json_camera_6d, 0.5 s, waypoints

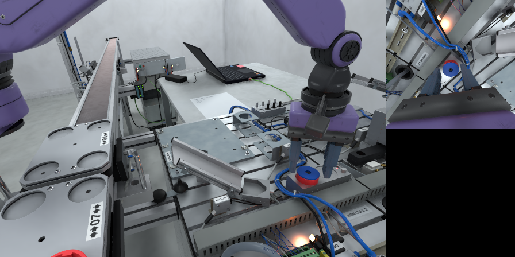R 224 73 419, 8 88 48, -93 -11 36, 48. Camera 348, -8 -88 -48
{"arm": {"position": [0.224, 0.073, 0.419], "rotation": [-0.364, 0.472, -0.803, -0.928, -0.106, 0.358], "gripper": 0.048}}

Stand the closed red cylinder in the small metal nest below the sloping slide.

{"arm": {"position": [0.225, 0.080, 0.423], "rotation": [-0.364, 0.473, -0.802, -0.927, -0.105, 0.359], "gripper": 0.048}}
